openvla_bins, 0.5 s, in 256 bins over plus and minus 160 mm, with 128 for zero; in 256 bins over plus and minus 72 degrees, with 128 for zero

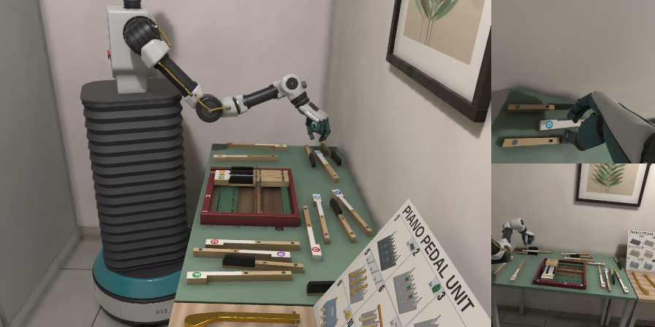R 267 -100 1597, 3 90 43, 91 16 -38, 19, tips 15 30 125, 24 64 126, 6 64 126, -10 41 66, -22 39 60. Base. Camera 665, 2 -91 -42

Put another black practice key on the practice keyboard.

165 135 180 126 82 107 51 128 128 128 128 128 128 128 128 128 128 128 128 128 128 128 128 128 128
